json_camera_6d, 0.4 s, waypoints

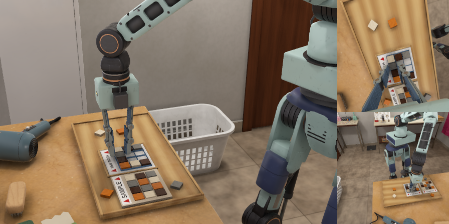R -123 86 1190, 0 89 45, 95 -14 28, 28. Base. Camera 653, 0 -90 -44
{"arm": {"position": [-0.123, 0.086, 1.190], "rotation": [-0.313, -0.425, 0.849, 0.950, -0.136, 0.282], "gripper": 0.028}, "base": [0.000, 0.000, 0.000]}

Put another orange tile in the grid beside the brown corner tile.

{"arm": {"position": [-0.126, 0.042, 1.237], "rotation": [-0.377, -0.412, 0.829, 0.926, -0.162, 0.340], "gripper": 0.031}, "base": [0.000, 0.000, 0.000]}
